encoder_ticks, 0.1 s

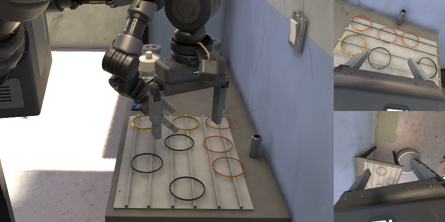R joints 150 51 -137 120 -77 31 -138, 418 -402 375, 0 0 -100, -97 -26 0, 110. L joints 99 -14 -137 120 -76 -52 47, 493 53 123, 72 -8 -69, -11 -99 -1, 110. Torso joints 793. Base. Camera 270 -943 700, 17 86 -47, 98 -19 2
3750,2632,489,3415,1171,2397,482,110,3171,1884,491,3414,1187,1457,2588,110,793,0,0,2048

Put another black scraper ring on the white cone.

3749,2631,489,3414,1172,2397,482,110,3138,1858,547,3326,1213,1480,2475,110,793,0,0,2048
